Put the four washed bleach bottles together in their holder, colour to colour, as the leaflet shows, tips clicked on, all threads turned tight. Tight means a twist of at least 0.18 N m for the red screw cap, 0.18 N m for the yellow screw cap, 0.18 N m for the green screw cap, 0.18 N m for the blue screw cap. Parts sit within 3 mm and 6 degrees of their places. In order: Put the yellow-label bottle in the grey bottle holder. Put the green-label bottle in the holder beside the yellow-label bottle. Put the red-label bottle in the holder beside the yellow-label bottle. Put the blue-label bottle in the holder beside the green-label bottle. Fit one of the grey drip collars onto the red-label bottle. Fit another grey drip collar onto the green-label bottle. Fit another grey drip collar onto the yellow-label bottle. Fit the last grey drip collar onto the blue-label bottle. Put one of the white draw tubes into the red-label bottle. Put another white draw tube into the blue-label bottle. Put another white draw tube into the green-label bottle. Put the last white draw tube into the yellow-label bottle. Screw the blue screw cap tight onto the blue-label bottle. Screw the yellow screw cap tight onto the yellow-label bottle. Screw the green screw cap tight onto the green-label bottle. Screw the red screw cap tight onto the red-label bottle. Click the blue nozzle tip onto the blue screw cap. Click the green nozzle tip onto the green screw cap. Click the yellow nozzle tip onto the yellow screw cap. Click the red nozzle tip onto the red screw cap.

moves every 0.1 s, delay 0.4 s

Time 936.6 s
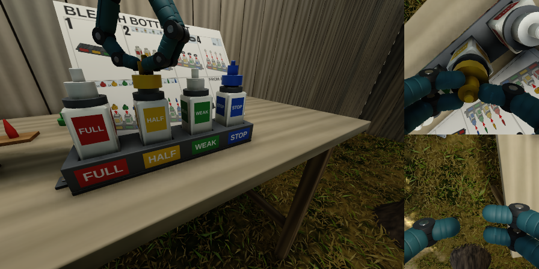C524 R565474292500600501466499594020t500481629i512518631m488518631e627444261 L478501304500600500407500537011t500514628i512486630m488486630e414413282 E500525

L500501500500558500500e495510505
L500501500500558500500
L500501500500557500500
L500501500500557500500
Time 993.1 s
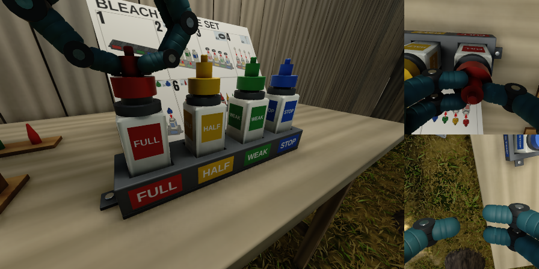C524 R565474292500600501466499594020t500481629i512518631m488518631e627444261 L482501287500600500406500465011t500517630i512488630m488489630e408448296 E500525

hold
hold
Lt500498500
L500500500500498500500
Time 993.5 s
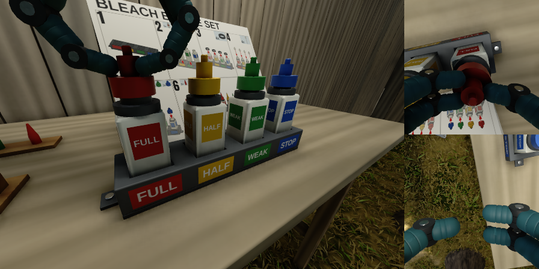C524 R565474292500600501466499594020t500481629i512518631m488518631e627444261 L482502286500600500403500477019t500521629i512485631m488485630e408448296 E500525

L499498501500486500500
L499496502500471501500e497489497
L499496501500458501500
L500498500500448500500
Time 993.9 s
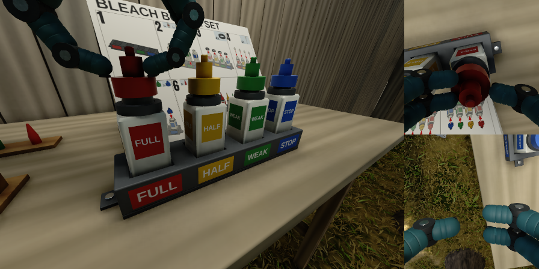C524 R565474292500600501466499594020t500481629i512518631m488518631e627444261 L482502286500600500403500477027t500524629i512480631m488479630e408448296 E500525

L500501499500444500500e500491498
L500500500500443501500
L501500500500443501500e500488497
L501500500500443500500
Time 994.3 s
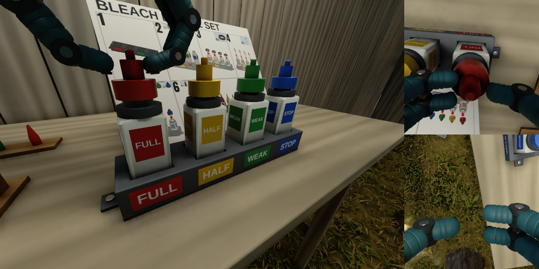C524 R565474291500600500466499594020t500481629i512518631m488518631e627444261 L481501287500600500425500434025t500522629i512480631m488479630e408445295 E500525

L500499500500443500500
L500499501500442500500e501488496
L501500501499443500500
L501500501499443501500
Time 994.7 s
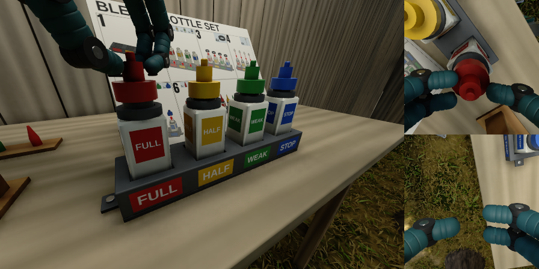C524 R565474292500600500466500594020t500481629i512518631m488518631e627444261 L482501287500600500510500401025t500522629i512480631m488479630e408440294 E500525

L500501500500443501500e502488496
L500500500500443501500
L500499500500443500500
L500499501500443500500e501488495
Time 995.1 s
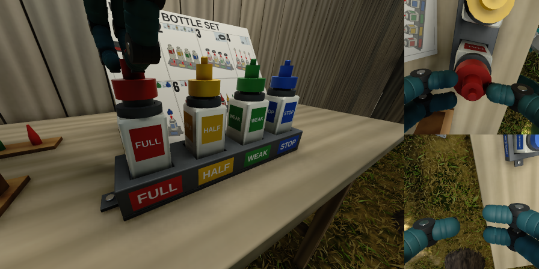C524 R565474291500600501466499594020t500481629i512518631m488518631e627444261 L482501287500600500576500434025t500522629i512480631m488479630e408436292 E500525

L499501501500443500500
L500500501500442501500t500497500i500502500m500503500
L500500500500443501500t500497499i500502499m500501500e502489496
L500500500500443500500t500498500i500502500m500502500
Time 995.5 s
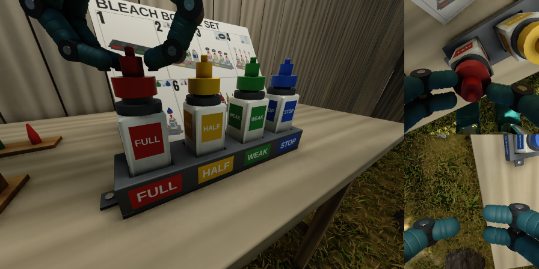C524 R565474292500600501466499594020t500481629i512518631m488518631e627444261 L482500287500600500599500513025t500522629i512480631m488479630e409430290 E500525

L499500500500443500500t500498499i500502499m500502499
L499500501500443500500t500501500i500500501m500500501e502488494
L500500501500443500500t500498499i500502499m500502499
L500500500500443500500t500498501i500503501m500502501
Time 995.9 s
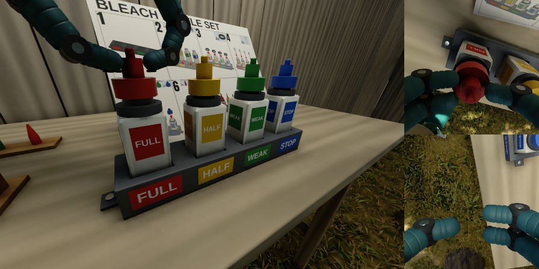C524 R565474292500600500466500594020t500481629i512518631m488518631e627444261 L482501287500600500555500583022t500520629i512481630m488481630e410426288 E500525

L499501500499443500500t500496501i500505500m500505500e504487493
L499502500499444500500t500496501
L500501500500452500500t500496500i500505500m500505500
L500500499500463500500t500501500i500502500m500500501
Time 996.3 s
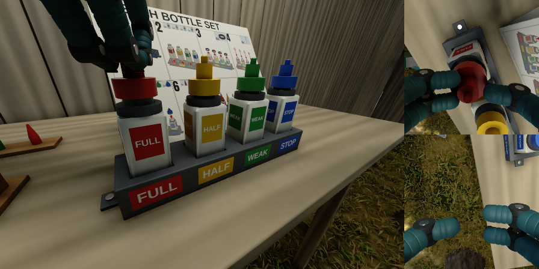C524 R565474292500600500466500594020t500481629i512518631m488518631e627444261 L482501287500600501474500596019t500519629i512483630m488482630e411421286 E500525

L500500500500479500500t500499498i500502499m500502499
Lt500495496i500503498m500505497
Lt500492495i500505497m500507496
Lm500507496
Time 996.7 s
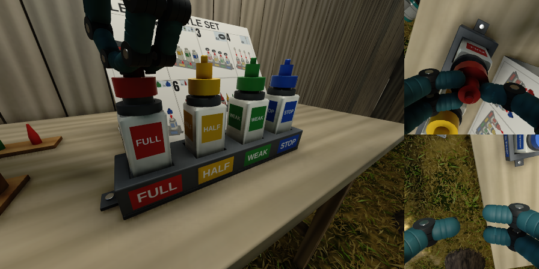C524 R565474292500600500466499594020t500481629i512518631m488518631e627444261 L481501287500600500415500552012t500515630i512487631m488485631e412417284 E500525

L499500500500502500500t500492496i500506497m500508496
L499500500500513500500
L500500500500527501500m500509496
L500500500500541501500e499506504
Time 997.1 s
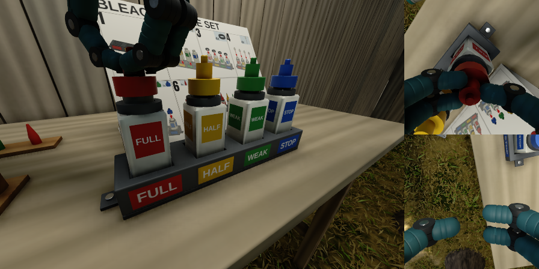C524 R565474292500600500466499594020t500481629i512518631m488518631e627444261 L481501287500600500409500541011t500515628i512488630m488486631e412417283 E500525

L501500500500549500500
L500500500500553500500
L500500500500554500500
L500500500501553500500e498509505
